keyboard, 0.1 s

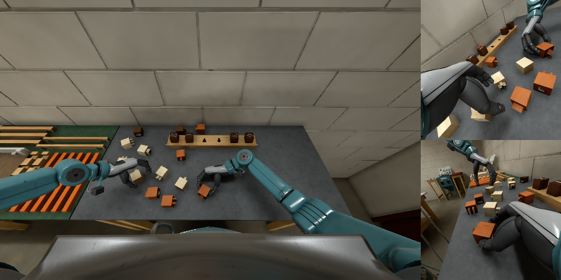R -23 614 200, -38 65 -66, -87 0 50, 37, tips 15 19 125, 21 71 126, 4 71 126. L -285 559 230, 27 95 -15, -49 0 -87, 59, tips 15 -10 125, 21 -83 126, 4 -84 125. Base. Camera 642, 0 79 61, 100 0 0

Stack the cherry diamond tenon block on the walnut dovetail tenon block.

R> r2 x16 thumb 1 11 -2 index 0 -6 -1 middle 0 -4 -1 L> a11 w1 q6 l1
